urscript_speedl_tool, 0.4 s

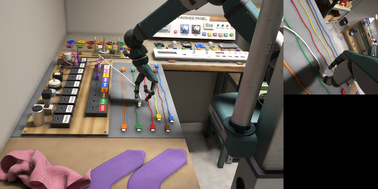R 36 565 980, -27 90 -34, 93 33 16, 15, tips 15 26 125, 15 69 126, 7 43 74. Base. Camera 608, 3 49 87, 100 -6 0

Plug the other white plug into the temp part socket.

speedl(in_tool([-0.014, -0.003, -0.031, -0.63, -0.48, 0.38]), a=5)
rq_move(216)
set_thumb([0.000, 0.000, 0.000])
set_index([0.000, 0.000, 0.000])
set_middle([0.000, 0.000, 0.000])
set_base([0.000, 0.000, 0.000])
